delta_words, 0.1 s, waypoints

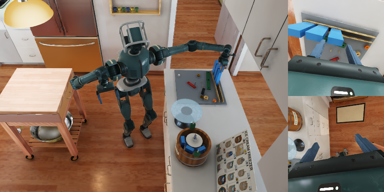R -241 1135 1025, 21 91 -37, -97 15 -18, 110. L 696 1299 1558, 0 100 1, -4 1 -100, 64. Base. Camera 1507, 0 73 68, 100 0 0

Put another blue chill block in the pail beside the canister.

R right 0 L away 2 ccw 1 close 3 B500500501
